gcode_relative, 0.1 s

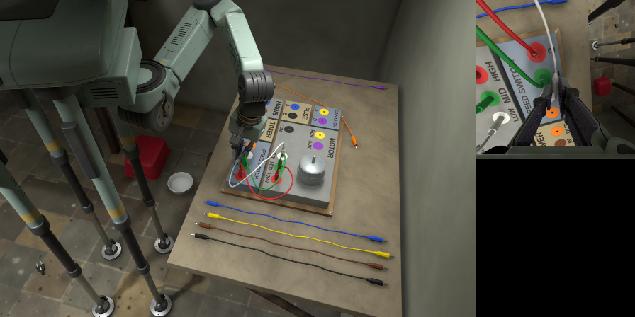R 470 -58 67, -12 7 -99, -85 51 14, 11. Base. Camera 405 -749 845, 5 65 -76, 100 -8 0

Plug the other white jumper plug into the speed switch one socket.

G91 G1 X4.4 Y4.7 Z4.0 A0.0 B0.0 C0.0 S0.0
